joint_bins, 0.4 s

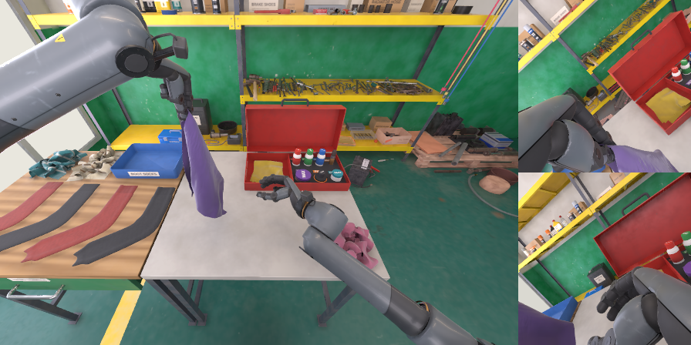R joints 8 38 -39 117 6 -22 108, 556 -11 1010, 22 93 -29, 97 -23 1, 31, tips 17 23 123, 26 70 124, 6 70 124, -13 40 67. L joints 72 72 -39 119 75 -91 54, 570 178 1257, 0 1 -100, -100 8 0, 0, tips 17 -44 123, 24 -53 126, 6 -45 124, -14 -43 57. Torso joints 699. Base. Head 0 42. Camera 134 0 1461, 74 0 -67, 0 -100 0

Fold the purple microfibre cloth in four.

128 128 128 128 128 128 128 81 128 128 128 128 128 128 128 128 128 128 128 128 139 118 115 127 112 101 177 0 128 128 128 128 128 128 128 128 128 128 128 128 128 128 128 128 128 128
